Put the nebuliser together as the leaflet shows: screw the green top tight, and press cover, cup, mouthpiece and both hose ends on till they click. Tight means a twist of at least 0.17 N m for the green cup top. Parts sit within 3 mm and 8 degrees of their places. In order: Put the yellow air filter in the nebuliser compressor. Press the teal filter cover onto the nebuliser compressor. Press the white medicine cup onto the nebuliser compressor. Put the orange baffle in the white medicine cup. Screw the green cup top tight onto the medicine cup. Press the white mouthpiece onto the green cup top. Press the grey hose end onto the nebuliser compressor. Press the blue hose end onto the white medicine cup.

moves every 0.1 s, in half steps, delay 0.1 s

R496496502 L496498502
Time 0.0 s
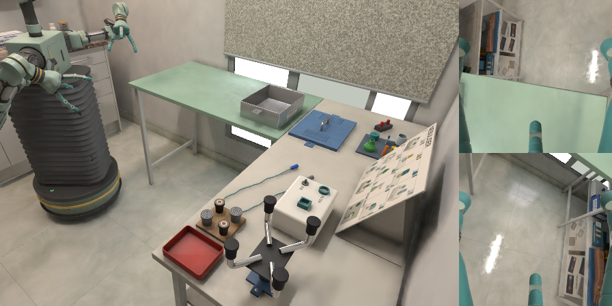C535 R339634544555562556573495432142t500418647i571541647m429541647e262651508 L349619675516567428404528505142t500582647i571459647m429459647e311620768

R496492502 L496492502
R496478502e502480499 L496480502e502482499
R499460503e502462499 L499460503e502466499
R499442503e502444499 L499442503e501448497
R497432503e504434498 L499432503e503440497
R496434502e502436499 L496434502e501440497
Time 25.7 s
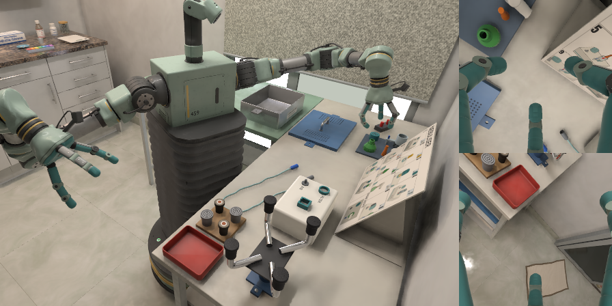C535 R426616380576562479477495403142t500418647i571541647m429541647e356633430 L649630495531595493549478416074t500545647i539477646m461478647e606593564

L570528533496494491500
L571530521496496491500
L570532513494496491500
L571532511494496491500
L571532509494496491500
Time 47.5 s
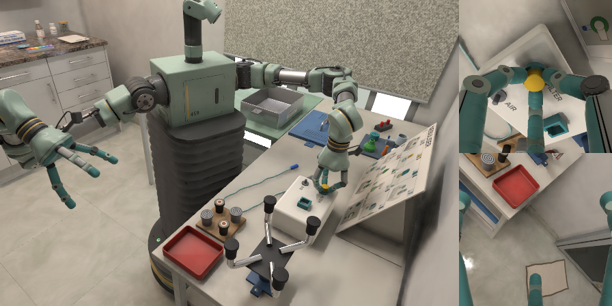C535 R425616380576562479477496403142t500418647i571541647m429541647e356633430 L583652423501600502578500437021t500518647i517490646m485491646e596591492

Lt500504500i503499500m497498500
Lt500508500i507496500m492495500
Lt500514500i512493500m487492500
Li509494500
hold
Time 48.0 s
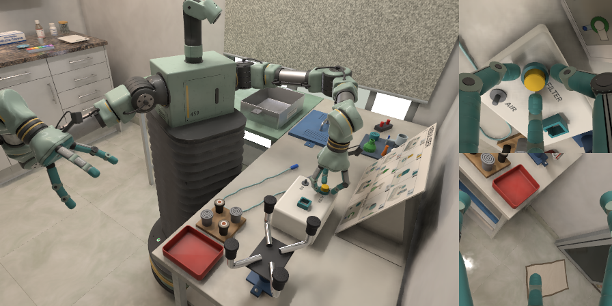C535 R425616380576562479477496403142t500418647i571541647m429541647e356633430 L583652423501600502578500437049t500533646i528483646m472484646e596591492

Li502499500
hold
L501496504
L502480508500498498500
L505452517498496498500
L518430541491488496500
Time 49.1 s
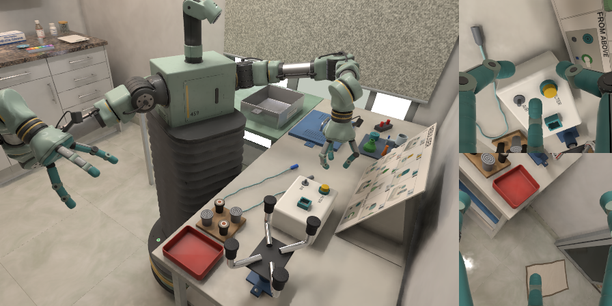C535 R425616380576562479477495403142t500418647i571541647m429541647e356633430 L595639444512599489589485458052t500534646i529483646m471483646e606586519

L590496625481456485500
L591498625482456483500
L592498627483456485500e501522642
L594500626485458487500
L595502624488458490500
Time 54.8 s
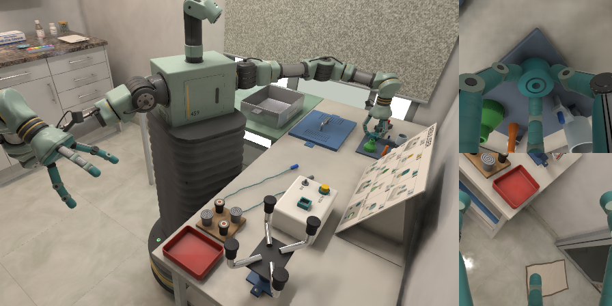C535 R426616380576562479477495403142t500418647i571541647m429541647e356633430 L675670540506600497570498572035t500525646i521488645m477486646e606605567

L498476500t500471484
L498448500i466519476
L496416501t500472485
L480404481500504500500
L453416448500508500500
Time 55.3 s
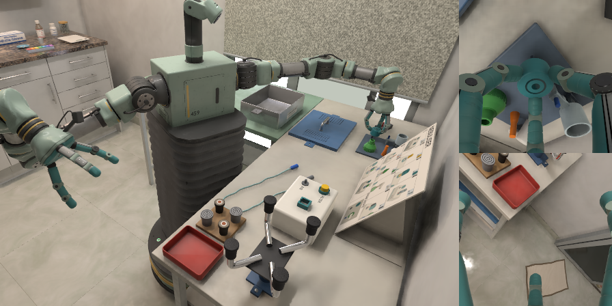C535 R426616380576562479477495403142t500418647i571541647m429541647e356633430 L675659540506600496570498571034t500524645i521488645m477486646e606602568

L428440414502514502500
L410460393502516502500
L404470384500518502500
L400474383500520502500
L399474381500520502500e506486476
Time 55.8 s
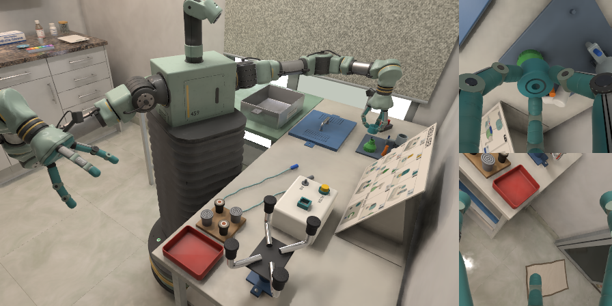C535 R426616380576562479477495403142t500418647i571541647m429541647e356633430 L656649516506600497579498562034t500524645i521488645m477486646e605600570

L398474383500520502500i465518475e510480466
L398472383498518502500
L396472386498518502500
L396470386498520502500
L395470388500520500500
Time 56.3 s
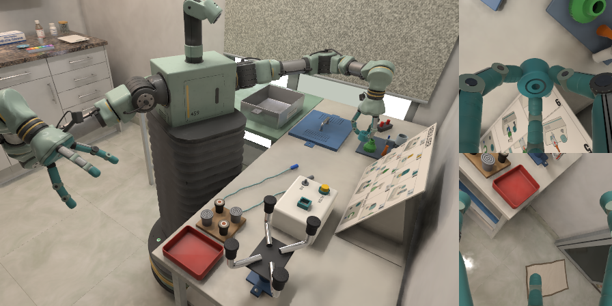C535 R426616380576562479477495403142t500418647i571541647m429541647e356633430 L637644494505600496586498552034t500524645i521488645m476486646e607596561

L396472386500520500500
L396476386500520500500
L398480383498518502500
L400484383498518502500
L399488381498520502500
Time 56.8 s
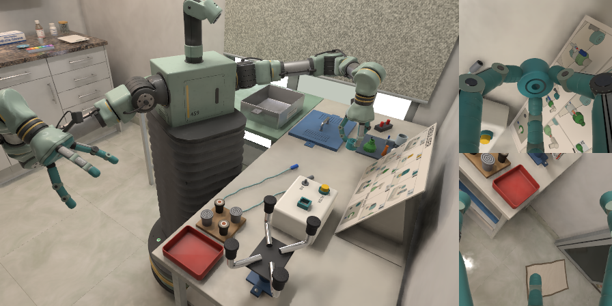C535 R426616380576562479477495403142t500418647i571541647m429541647e356633430 L613640467504600496593498538034t500524645i521488645m476486646e609592542

L401492381500520500500e491478380
L401492381500520500500i465518476m536521474e483480373
L401492381500520500500
L403494380498520500500
L407498377498520500500
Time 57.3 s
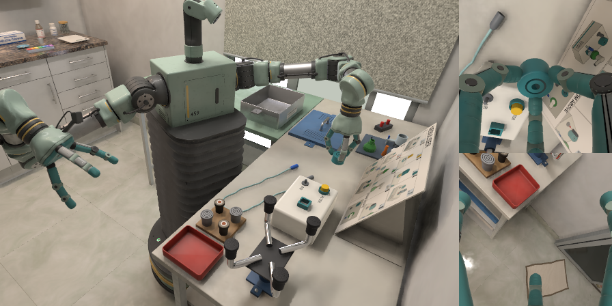C535 R425616380576562479477496403142t500418647i571541647m429541647e356633430 L595639444504600496597498525034t500524645i521487645m476486646e606588516

L420508383498518502500
L437518394498514502500
L458526422498510500500
L479526457
L493518485
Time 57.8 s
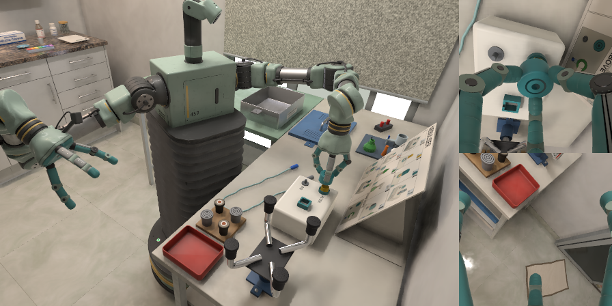C535 R425616380576562479477496403142t500418647i571541647m429541647e356633430 L582643424502600496599498516034t500524645i521487645m476486646e598590495

L500510498
hold
hold
hold
hold
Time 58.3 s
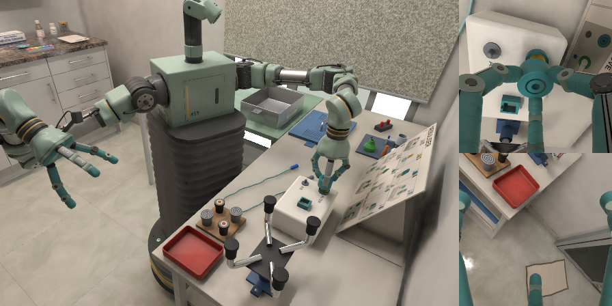C535 R425616380576562479477496403142t500418647i571541647m429541647e356633430 L582644423503600495599498516034t500524645i521487645m476486646e598591495

hold
L503498506
L503498507
hold
hold
hold
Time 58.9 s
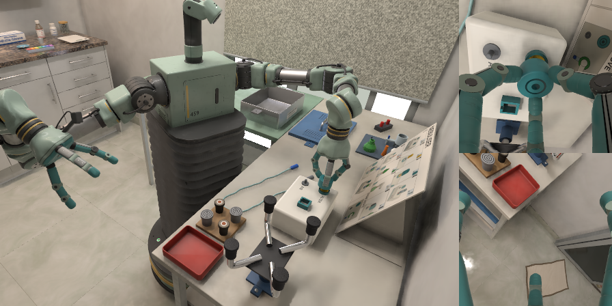C535 R425616380576562479477496403142t500418647i571541647m429541647e356633430 L582644424503600495599498516034t500524645i521487645m476486646e598591495

L503498506496500501500
L505500507492500502500
L506502509490500502500
L505504507490500502500
L505506505
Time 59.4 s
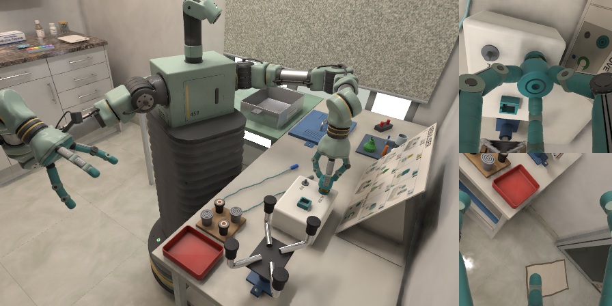C535 R425616380576562479477496403142t500418647i571541647m429541647e356633430 L583645424502600490599500516034t500524645i521487645m476486646e600592498

L503510504
L501516504
L501518504
L501522504
L501522504
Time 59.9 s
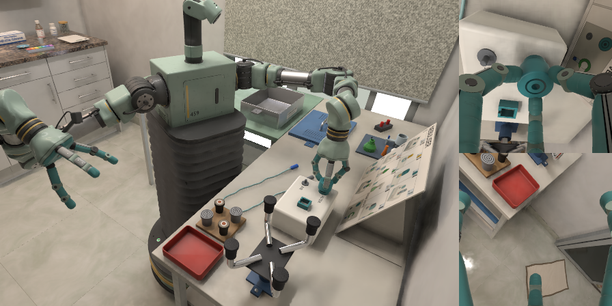C535 R425616380576562479477496403142t500418647i571541647m429541647e356633430 L583648424501599489599500516034t500524645i521487645m476486646e601595499

L500524502
L500524502
L500524502t500473486i465517476m537521473
L501526504
L501526504
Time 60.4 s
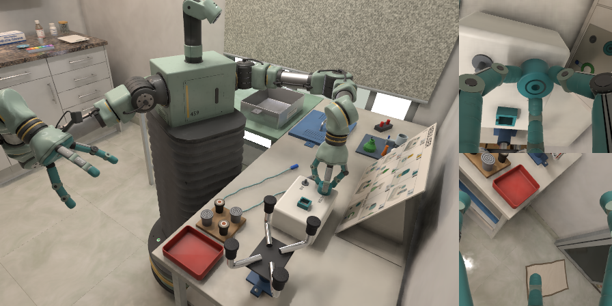C535 R425616380576562479477495403142t500418647i571541647m429541647e356633430 L583651424502599488599500516034t500524645i520487645m476487645e601597499

L501526504
Lt500472485i466520476m536520476
L501522504
L501514504
L501504504
L501496504
L501488504
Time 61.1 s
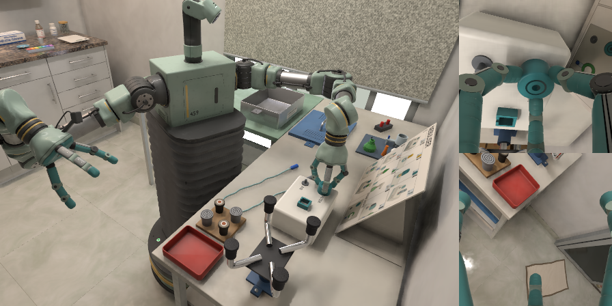C535 R425616380576562479477496403142t500418647i571541647m429541647e356633430 L583652424501599488599500516034t500524645i520488645m476487645e601597499

hold
hold
hold
Lt500478490i473516483m528517483
L500490502t500492497i490506496m511506496
Lt500501500i501500500m499500500
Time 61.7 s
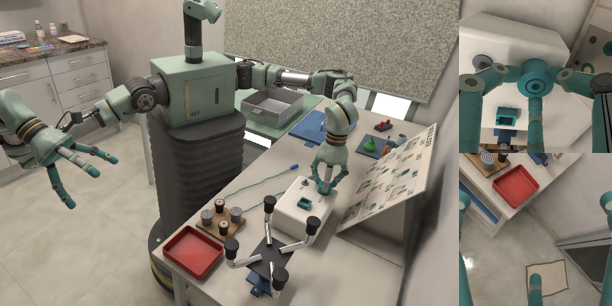C535 R425616380576562479477496403142t500418647i571541647m429541647e356633430 L583651424502599489599500516035t500525645i521487646m476486646e601597499

Lt500502500i501499500m499499500
Lt500503500i502499500m498499500
Lt500503500i502499500m497498500
Lt500506500i506497500m496498500
hold
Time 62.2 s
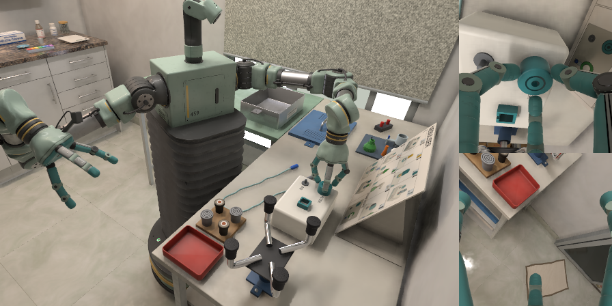C535 R425616380576562479477496403142t500418647i571541647m429541647e356633430 L583650424502599489599500516043t500529646i525486646m473484646e601596499

Lt500504501m498499500
Lt500502501m498499500
Li501499500
Lt500501500
L501492506
L505470515498500498500
